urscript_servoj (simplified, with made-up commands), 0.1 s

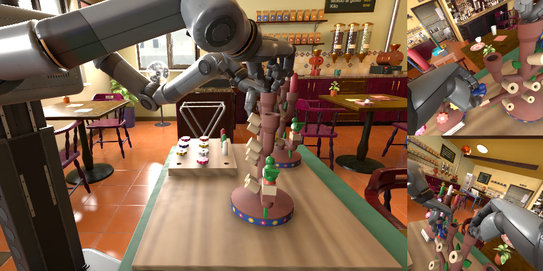R joints 71 16 -32 52 88 -51 -22, 743 97 318, 4 55 -83, 58 67 47, 0, tips 17 41 123, 24 52 125, 6 52 123, -13 41 61. L joints 34 25 -12 89 21 -73 40, 710 229 197, 13 -26 -96, -97 -24 -7, 16, tips 17 -29 123, 25 -63 125, 6 -61 124, -14 -43 57. Torso joints 713. Base. Camera 824 -410 369, -41 86 -31, 91 42 -2
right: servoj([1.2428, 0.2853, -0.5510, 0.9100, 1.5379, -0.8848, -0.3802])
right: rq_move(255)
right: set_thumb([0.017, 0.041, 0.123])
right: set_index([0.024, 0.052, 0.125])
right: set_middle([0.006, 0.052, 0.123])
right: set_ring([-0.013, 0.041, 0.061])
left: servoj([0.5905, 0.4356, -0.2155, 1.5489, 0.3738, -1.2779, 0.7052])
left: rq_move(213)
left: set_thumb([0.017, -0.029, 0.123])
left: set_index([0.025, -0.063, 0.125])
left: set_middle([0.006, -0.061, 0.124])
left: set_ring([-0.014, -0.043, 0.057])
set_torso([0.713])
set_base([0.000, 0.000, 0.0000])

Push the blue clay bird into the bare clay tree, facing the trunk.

right: servoj([1.2569, 0.2587, -0.5488, 0.8330, 1.5531, -0.8927, -0.4239])
right: set_thumb([0.017, 0.044, 0.122])
right: set_index([0.024, 0.050, 0.124])
right: set_middle([0.006, 0.050, 0.124])
right: set_ring([-0.013, 0.041, 0.060])
left: servoj([0.5970, 0.4328, -0.2197, 1.5262, 0.3749, -1.2662, 0.7020])
left: rq_move(251)
left: set_thumb([0.022, -0.060, 0.110])
left: set_index([0.023, -0.043, 0.118])
left: set_middle([0.006, -0.046, 0.117])
left: set_ring([-0.013, -0.043, 0.057])
set_torso([0.712])
set_base([0.000, 0.000, -0.0003])
